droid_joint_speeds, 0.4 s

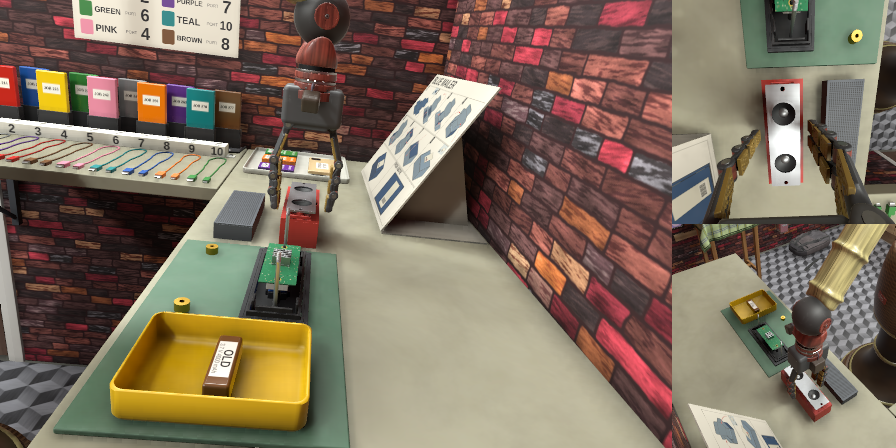R joints -31 40 25 71 0 43 -81, 615 353 53, -1 0 -100, -93 -37 1, 75. Torso joints 251. Camera 884 -328 286, -27 90 -35, 94 33 12

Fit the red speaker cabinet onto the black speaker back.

[0.00, 0.04, 0.02, -0.01, -0.01, -0.04, 0.01, 0.66, 0.000]
